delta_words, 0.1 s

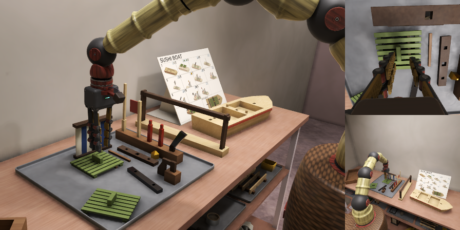R -183 475 982, 0 100 0, 64 0 77, 32. Camera 562, 3 35 94, 100 -8 0

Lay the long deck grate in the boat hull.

R left 11 down 5 near 3 tipaway 0
